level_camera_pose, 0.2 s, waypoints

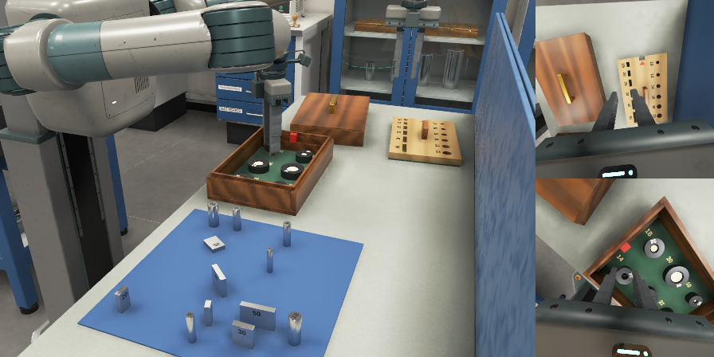R 10 446 1062, 0 100 0, 32 0 -95, 34. L 363 319 1244, 0 100 0, 97 0 -26, 32. Base. Camera 484, 0 45 89, 100 0 0
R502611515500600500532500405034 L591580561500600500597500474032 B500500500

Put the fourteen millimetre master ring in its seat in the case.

R503615516500600500532500405000
